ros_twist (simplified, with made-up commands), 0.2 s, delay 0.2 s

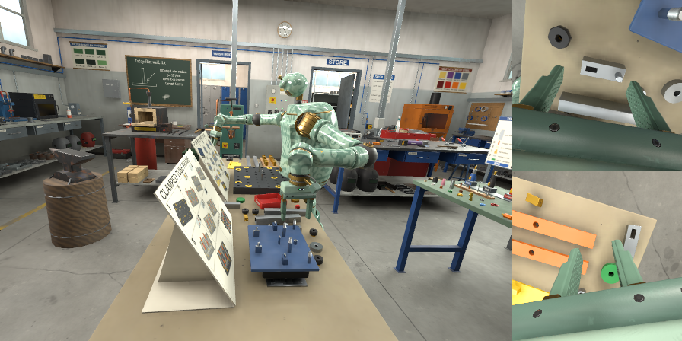R 604 -431 942, 26 14 -96, 48 -88 0, 38. L 210 621 901, -2 0 -100, 99 13 -2, 79. Base. Camera 422 1342 1264, -9 -96 -27, -100 7 5

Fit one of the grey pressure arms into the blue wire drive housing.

right_twist: {linear: {x: 0.015, y: -0.036, z: -0.083}, angular: {x: 0.00, y: -0.01, z: -0.49}}
right_gripper: {position: 0.038}
left_twist: {linear: {x: 0.000, y: 0.000, z: 0.000}, angular: {x: 0.00, y: 0.00, z: 0.00}}
left_gripper: {position: 0.079}
cmd_vel: {linear: {x: 0.000, y: 0.000}, angular: {z: 0.00}}
